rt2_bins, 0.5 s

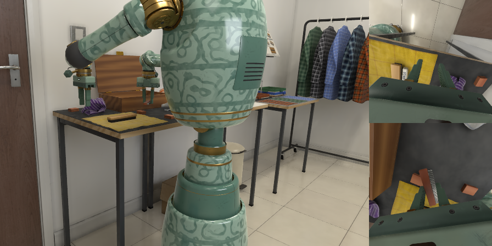R 486 -109 870, 0 0 -100, -80 -60 0, 27. L 556 206 879, 0 0 -100, 100 0 0, 40. Base. Camera -625 868 1094, 64 -73 -22, -75 -67 4

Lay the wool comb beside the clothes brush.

0 114 192 130 128 128 66 198 128 128 128 128 128 128 162 128 128 128
